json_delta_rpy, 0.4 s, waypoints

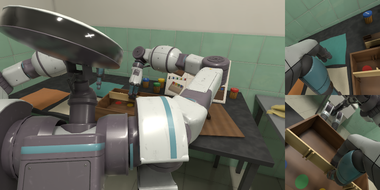R 698 -163 878, 4 13 -99, -95 31 1, 4, tips 21 44 153, 27 69 155, 6 68 154. L 758 39 947, 0 0 -100, -100 0 0, 119, tips 22 14 152, 30 -130 154, 6 -130 154. Base. Camera -237 -115 1334, 90 -9 -43, -9 -100 3

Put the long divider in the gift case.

{"right": {"position": {"x": -0.3, "y": -0.4, "z": -6.4}, "rotation": {"roll": 0.6, "pitch": 1.1, "yaw": 0.0}, "grip": 0.00, "thumb": {"thumb_x": 4.3, "thumb_y": 36.0, "thumb_z": -16.1}, "index": {"index_x": 2.1, "index_y": -24.0, "index_z": -10.6}, "middle": {"middle_x": 0.5, "middle_y": -12.2, "middle_z": -6.2}}, "left": {"position": {"x": 0.1, "y": -0.1, "z": -0.3}}}
